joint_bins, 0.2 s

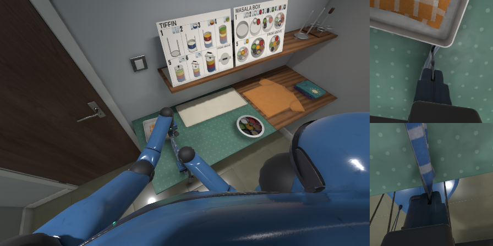R joints -31 -16 121 0 -105 22, 296 -85 123, 0 0 -100, 15 -99 0, 3. L joints -30 30 63 0 -93 38, 545 -48 123, 0 0 -100, 14 -99 0, 3. Torso joints 777. Base. Camera 98 -19 911, 53 -16 -83, -28 -96 0

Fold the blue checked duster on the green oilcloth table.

110 133 110 128 141 146 16 136 119 128 128 137 120 15 128 128 128 128
